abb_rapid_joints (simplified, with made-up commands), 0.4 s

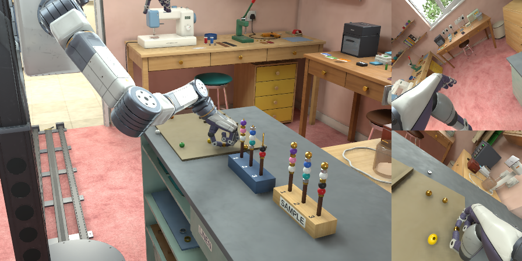R joints 30 49 -55 106 17 -70 71, 532 -268 9, 0 0 -100, 96 -28 0, 1, tips 18 34 106, 19 57 108, 6 43 66, -10 41 58, -21 40 53. L joints 80 74 -51 117 69 -96 52, 500 375 385, 0 0 -100, -96 -29 0, 96, tips 15 12 123, 21 -106 124, 4 -106 125, -13 -107 122, -28 -104 102. Torso joints 760. Base. Camera -22 -1452 591, 33 87 -37, 93 -36 0
T_ROB_R: MoveAbsJ [30.0,49.4,-55.0,106.1,17.4,-70.0,70.8], v10, fine, tool0;
T_ROB_R: g_MoveTo 1.4;
T_ROB_R: Set_thumb [17.7,33.9,106.0];
T_ROB_R: Set_index [18.9,57.4,107.9];
T_ROB_R: Set_middle [6.4,43.4,66.1];
T_ROB_R: Set_ring [-9.8,40.6,58.5];
T_ROB_R: Set_little [-21.5,40.3,53.4];
T_ROB_L: MoveAbsJ [79.6,73.5,-51.2,117.0,69.0,-96.2,52.3], v10, fine, tool0;
T_ROB_L: g_MoveTo 96.0;
T_ROB_L: Set_thumb [15.0,12.0,123.1];
T_ROB_L: Set_index [21.1,-105.7,124.2];
T_ROB_L: Set_middle [4.0,-106.2,125.3];
T_ROB_L: Set_ring [-12.6,-106.9,121.5];
T_ROB_L: Set_little [-28.2,-104.4,102.2];
Set_torso [759.6];
Set_base [0.0,0.0,0.0];

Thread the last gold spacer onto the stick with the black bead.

T_ROB_R: MoveAbsJ [33.9,56.7,-51.2,113.1,26.5,-74.0,67.6], v200, fine, tool0;
T_ROB_R: g_MoveTo 0.0;
T_ROB_R: Set_thumb [18.3,35.9,104.9];
T_ROB_R: Set_index [19.5,54.1,106.2];
T_ROB_R: Set_middle [6.4,43.9,65.4];
T_ROB_R: Set_ring [-9.9,41.3,57.7];
T_ROB_R: Set_little [-21.2,40.8,52.7];
T_ROB_L: MoveAbsJ [79.4,73.6,-51.3,117.2,68.9,-96.1,52.5], v10, fine, tool0;
Set_torso [761.1];
Set_base [0.0,0.1,0.0];
